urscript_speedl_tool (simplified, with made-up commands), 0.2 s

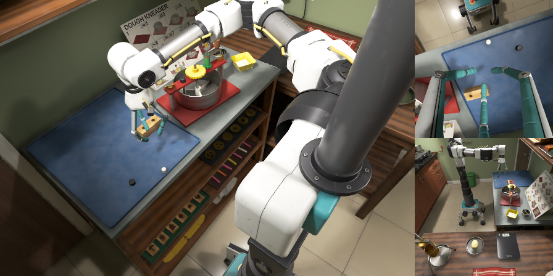R -226 715 609, 1 100 0, -100 1 -7, 41, tips 0 -27 199, 23 13 199, -24 14 199. Base. Camera 1677, -4 78 63, 100 5 0

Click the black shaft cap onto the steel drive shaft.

speedl(in_tool([0.193, 0.127, 0.073, 0.00, 0.00, -0.17]), a=5)
rq_move(195)
set_thumb([0.000, 0.000, 0.000])
set_index([0.000, 0.000, 0.000])
set_middle([0.000, 0.000, 0.000])
set_base([0.000, 0.000, 0.00])
